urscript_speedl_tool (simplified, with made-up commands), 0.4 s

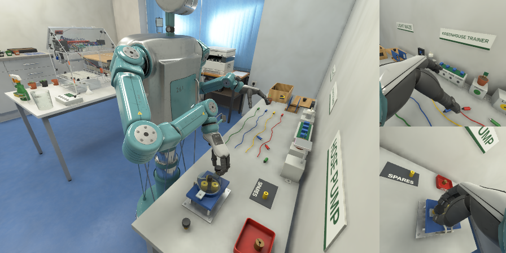R 124 464 512, 1 100 0, 39 -1 -92, 31, tips 15 24 124, 24 71 126, 6 70 125. L 403 373 933, 33 63 -70, -93 11 -34, 96, tips 15 12 123, 21 -106 124, 4 -106 125. Base. Camera 575, 2 49 87, 100 -4 0

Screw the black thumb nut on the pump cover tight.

right: speedl(in_tool([0.002, 0.002, -0.002, 0.00, 0.00, -0.26]), a=5)
right: rq_move(168)
right: set_thumb([0.000, 0.000, 0.000])
right: set_index([0.000, -0.003, -0.003])
right: set_middle([0.000, 0.000, 0.000])
left: speedl(in_tool([0.000, 0.000, 0.000, 0.00, 0.00, 0.00]), a=5)
left: rq_move(0)
left: set_thumb([0.000, 0.000, 0.000])
left: set_index([0.000, 0.000, 0.000])
left: set_middle([0.000, 0.000, 0.000])
set_base([0.000, 0.000, 0.000])
